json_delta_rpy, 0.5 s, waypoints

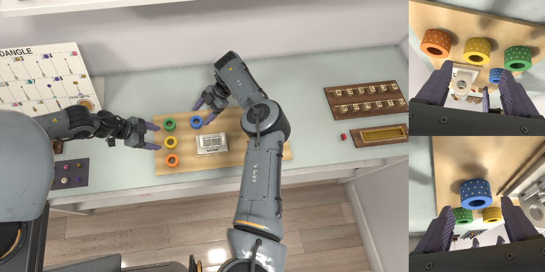R 573 -228 885, -27 58 -76, -91 -42 0, 66. L 487 -50 911, 0 -64 -77, 100 0 0, 66. Base. Camera 139 -192 1752, 37 -4 -93, -12 -99 -1

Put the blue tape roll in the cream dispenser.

{"right": {"position": {"x": -6.6, "y": 14.6, "z": -36.1}, "rotation": {"roll": -0.1, "pitch": -0.1, "yaw": -0.1}}, "left": {"position": {"x": 0.1, "y": 0.3, "z": 0.1}}}
